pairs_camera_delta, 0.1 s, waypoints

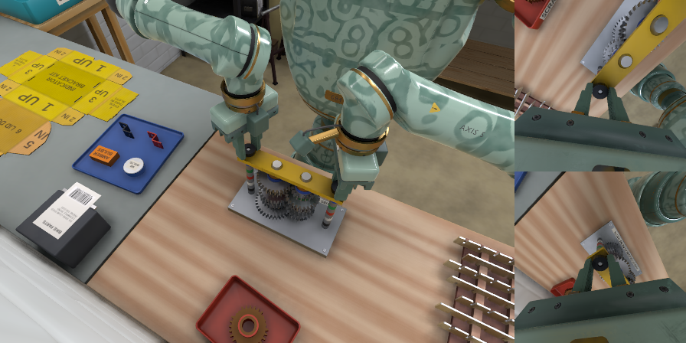R -18 -46 591, 3 58 81, 77 -53 35, 27. L 146 25 534, 2 59 81, 4 -81 58, 27. Base. Camera 625, -2 -59 -81

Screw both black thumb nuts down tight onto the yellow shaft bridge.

R: position x=+1 y=+0 z=+0 rotation rx=-0.4 ry=-0.6 rz=-0.5 grip=-27 | L: position x=+0 y=+1 z=+1 rotation rx=+0.7 ry=+16.7 rz=+23.1 grip=-27 | base forward=+0 left=+0 turn_left=+0.0
